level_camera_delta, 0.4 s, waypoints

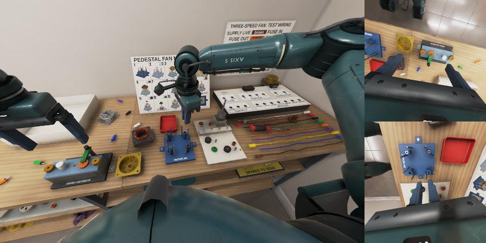R 14 320 335, 0 100 1, -37 -1 93, 15. L -307 244 176, 0 100 0, -99 0 -16, 110. Base. Head -10 45. Camera 474, 0 71 71, 100 0 0

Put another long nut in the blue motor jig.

R598507497499551501506 L500500500 B500500500 E500500
